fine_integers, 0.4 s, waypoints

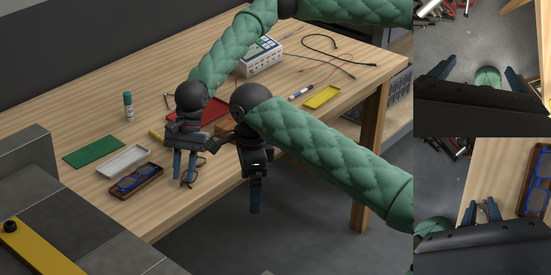R 913 -4 38, 17 42 -89, 92 -38 0, 26. L 784 297 217, 0 0 -100, 0 -100 0, 110. Camera 962 1388 1097, -7 -83 -56, -99 10 -2
91344,-419,3758,-23503,-15650,-5605,2627,78367,29727,21686,-31414,-23,30,11000

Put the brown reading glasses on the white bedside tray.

91348,-381,4142,-23503,-15650,-5606,2627,78362,29729,21681,-31407,-21,13,11000
